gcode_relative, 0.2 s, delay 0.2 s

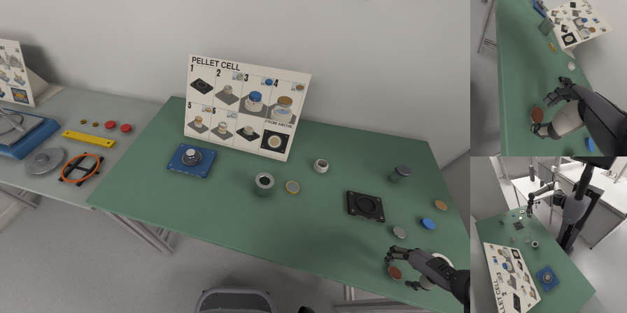R 209 -404 28, 0 0 -100, 92 38 0, 42, tips 13 12 105, 20 66 106, 5 67 106, -9 34 55. Base. Camera 124 -1 583, 62 1 -79, 2 -100 0

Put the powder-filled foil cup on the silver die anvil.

G91 G1 X-0.1 Y-0.9 Z-0.8 A0.0 B0.0 C0.0 S27.3
M100 (thumb) 0.1 7.0 -1.0
M100 (index) -1.0 -3.7 -1.0
M100 (middle) 0.0 -3.7 -1.0
M100 (ring) 0.0 0.0 -2.1
